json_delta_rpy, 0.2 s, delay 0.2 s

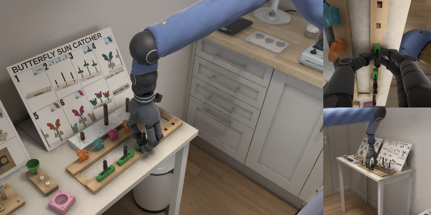R 704 86 43, -2 -1 -100, -95 -31 2, 13, tips 0 -19 177, 15 17 178, -15 17 179. Base. Camera 10 489 844, 65 -43 -63, -52 -85 6

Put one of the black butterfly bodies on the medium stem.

{"arm": {"grip": 0.00, "thumb": {"thumb_x": 0.0, "thumb_y": 2.9, "thumb_z": -1.2}, "index": {"index_x": 0.0, "index_y": -2.0, "index_z": -0.3}, "middle": {"middle_x": 0.0, "middle_y": -2.0, "middle_z": -0.3}}}
